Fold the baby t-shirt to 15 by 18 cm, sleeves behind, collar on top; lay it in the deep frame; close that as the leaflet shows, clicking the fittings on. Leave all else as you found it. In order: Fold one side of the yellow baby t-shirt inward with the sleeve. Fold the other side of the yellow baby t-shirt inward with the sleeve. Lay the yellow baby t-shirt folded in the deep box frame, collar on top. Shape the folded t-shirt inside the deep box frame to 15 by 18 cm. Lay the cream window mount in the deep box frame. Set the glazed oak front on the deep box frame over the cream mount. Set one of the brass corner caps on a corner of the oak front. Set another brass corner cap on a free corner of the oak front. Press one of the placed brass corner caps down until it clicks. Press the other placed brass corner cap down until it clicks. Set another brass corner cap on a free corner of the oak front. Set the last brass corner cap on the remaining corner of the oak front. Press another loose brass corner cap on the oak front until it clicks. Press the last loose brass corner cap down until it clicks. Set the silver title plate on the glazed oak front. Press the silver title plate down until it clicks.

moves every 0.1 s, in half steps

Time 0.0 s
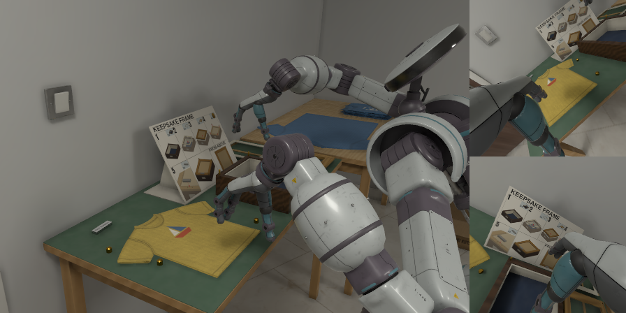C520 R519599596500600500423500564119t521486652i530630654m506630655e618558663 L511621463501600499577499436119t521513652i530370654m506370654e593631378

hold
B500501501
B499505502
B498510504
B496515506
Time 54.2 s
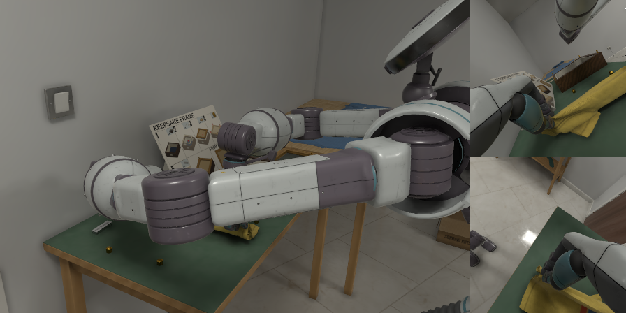C520 R509638497523588541457547423000t521550653i530561654m508563655e569588588 L445640531523588541457547423000t521455654i530437655m504438654e478576401

R492518486 L492518486e500502497
R494518487 L492520486e502502496
R494518487 L491518487e500500500
R492518486 L491518487
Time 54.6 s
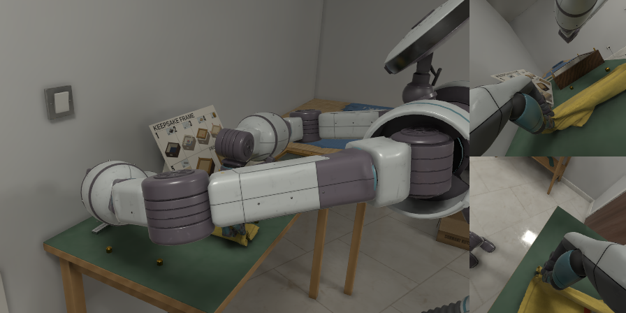C520 R507642494523588541457547423000t521550653i530561654m508563655e567589586 L444643528523588541457547423000t521455654i530437655m504438654e478576400

R492518486 L494518487
R492516486 L492518486
R492518486 L492518486e500498500
R492518486 L491516484e498496501
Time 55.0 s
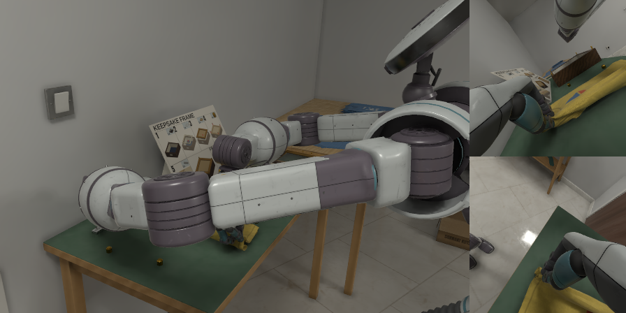C520 R506646491523588541457547423000t521550653i530561654m508563655e566592583 L442647525523588541457547423000t521455654i530437655m504438654e478577400

R491516484 L491514487e500498500
R491516484 L491518484e502502496
R491514484 L491514484e502500496
R492514486 L491512484e500500497
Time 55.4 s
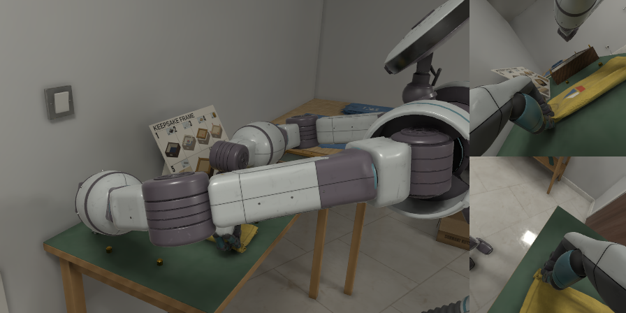C520 R504649488523588541457547423000t521550653i530561654m508563655e564593580 L441650523523588541458547423000t521455654i530437655m504438654e478577400

R495508489 L495508489
L498504497
hold
hold
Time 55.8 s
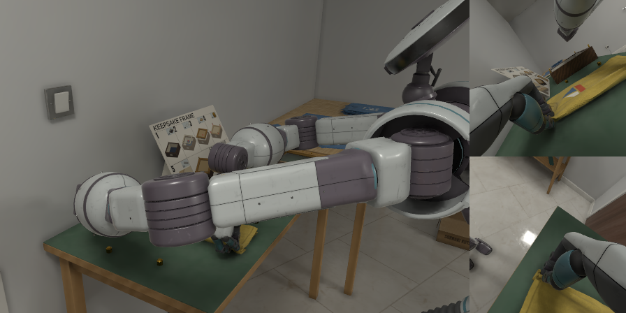C520 R503650487523588541457547423000t521550653i530561654m508563655e563594578 L440651521523588541457547423000t521455654i530437655m504438654e478577400

hold
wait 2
R499500496 L498500497
R497500492 L497500492
R496500491 L496500491
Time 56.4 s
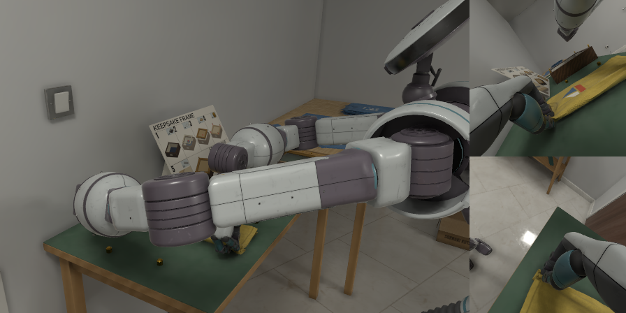C520 R503650486523588541457547423000t521550653i530561654m508563655e563594578 L440651521523588541457547423000t521455654i530437655m504438654e478577399

R495500493 L496500491
R497500495 L497500495
R499500498
hold
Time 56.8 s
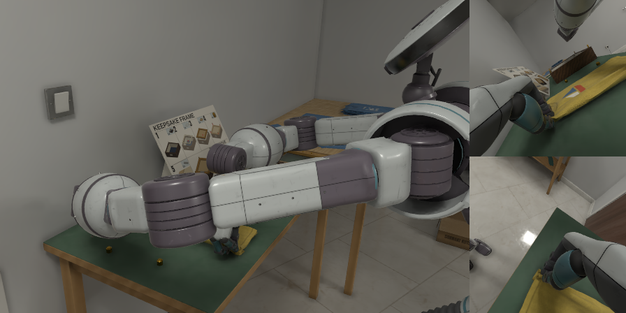C520 R502650485523588541457547423000t521550653i530561654m508563655e562594577 L439651520523588541457547423000t521455654i530437655m504438654e478577399

hold
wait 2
Rt506538481i498475487m499487492 Lt506455479i498528486m503512493
Rt503518492i499492495m498499496 Lt503475490i500508497m502500497
Rt501494499i500512501m498512499 Lt500500497i500491499m501487499
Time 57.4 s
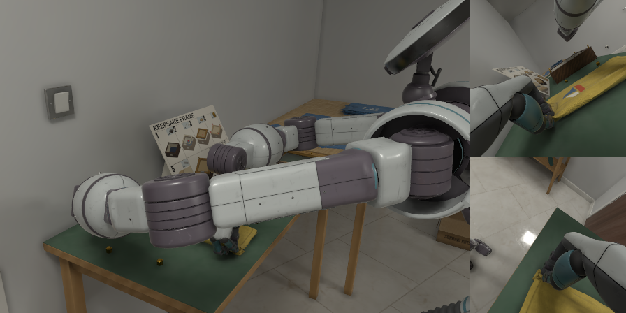C520 R502650485523588541457547423000t521551652i530563655m507565654e562594577 L439651520523588541457547423000t522454654i531435656m506435654e478577399

Rt500485501i500518501m498516500 Lt499509499i499489499m499484500
Rt501482501i500520500m499516500 Lt499512499i499482498m500484500
Rt500488502i500512500m500508501 Lt499512501m500491501
Ri500503499 Lt500504500i500493500m500497500
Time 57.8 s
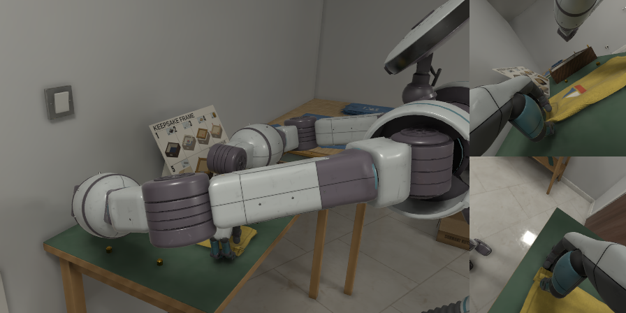C520 R502650485523588541457547423026t521535653i530582655m506581654e562594577 L439651520523588541457547423027t521465653i530418654m506418654e478577399

Ri500499500 Li500500501
Lm500501500
Li500502500
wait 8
R496488491494500502500 L495490493495500503500
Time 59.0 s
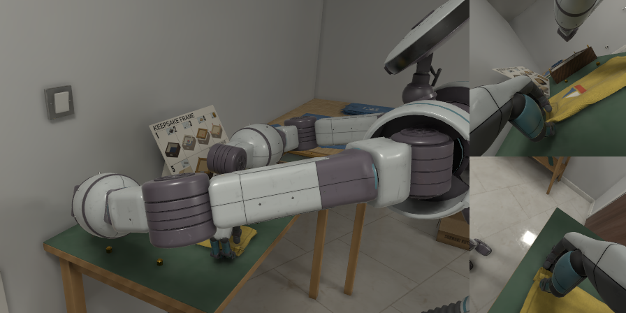C520 R502650485523588541457547423025t521535654i530580655m506581655e562594577 L439651520523588541457547423025t521465653i530420654m506419654e478577399

R491476484487500506500 L492478486489500508500
R491470484484500509500 L491468484484500509500
R495470493485500510500 L494466487484498509500
R498470501487504509500 L497468492486496508500
